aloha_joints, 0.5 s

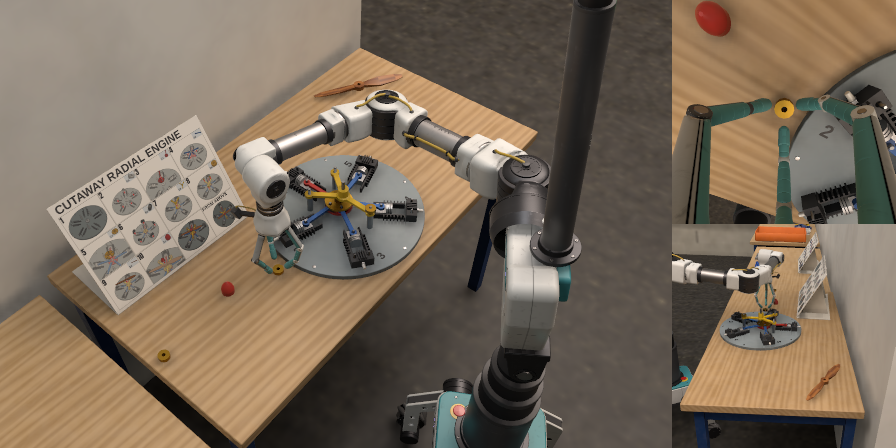R joints 90 40 -81 87 -96 95 -13, 595 -148 36, 0 0 -100, -51 -86 0, 35, tips 0 -24 200, 21 12 199, -21 12 199. Torso joints 252. Base. Camera 273 819 1346, 12 -64 -76, -99 -17 -1
[1.574, 0.696, -1.405, 1.519, -1.676, 1.653, -0.225, 0.20, 0.000, -0.024, 0.200, 0.021, 0.012, 0.199, -0.021, 0.012, 0.199, 0.252, 0.000, 0.000, 0.000]

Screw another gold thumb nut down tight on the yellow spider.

[1.545, 0.700, -1.414, 1.524, -1.696, 1.622, -0.222, 0.21, 0.000, -0.024, 0.200, 0.021, 0.012, 0.200, -0.021, 0.013, 0.199, 0.252, 0.000, 0.000, 0.000]
